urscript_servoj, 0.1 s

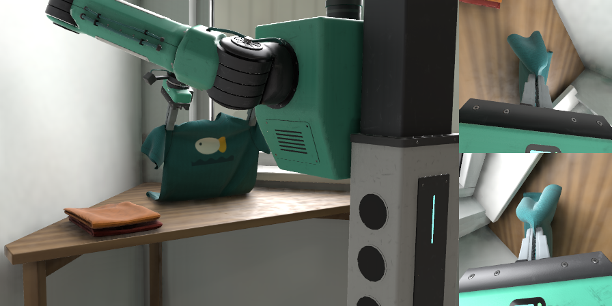R joints 99 43 -91 113 75 -84 -26, 604 -167 240, 41 -1 -91, -91 -13 -41, 3. L joints 116 33 -112 112 83 -70 -19, 603 117 238, 41 0 -91, 90 -14 40, 3. Torso joints 531. Base. Camera -809 863 347, 82 -55 -12, -56 -83 1
servoj([1.7272, 0.7490, -1.5964, 1.9809, 1.3026, -1.4648, -0.4469]) # right
rq_move(247) # right
servoj([2.0215, 0.5808, -1.9596, 1.9462, 1.4500, -1.2130, -0.3240]) # left
rq_move(248) # left
set_torso([0.531])
set_base([0.000, 0.000, 0.0000])

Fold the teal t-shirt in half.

servoj([1.7278, 0.7467, -1.5965, 1.9782, 1.3049, -1.4666, -0.4521]) # right
rq_move(255) # right
servoj([2.0218, 0.5803, -1.9587, 1.9438, 1.4541, -1.2152, -0.3299]) # left
rq_move(251) # left
set_base([0.000, 0.000, 0.0003])
